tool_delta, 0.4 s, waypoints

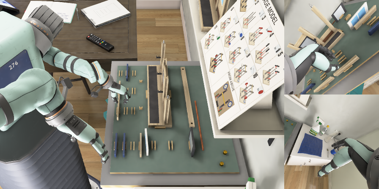R -131 653 388, 0 100 0, 85 0 -53, 81, tips 13 -10 103, 18 89 104, 3 90 105. L -94 1035 852, 1 100 1, -100 1 -2, 22, tips 13 -22 105, 18 -56 106, 4 -57 106. Base. Camera 1106, 0 76 65, 100 0 0

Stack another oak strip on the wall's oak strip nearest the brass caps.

R501501500500500500500 L507517517499500500499t500500500i500500500m500500500 B500499500
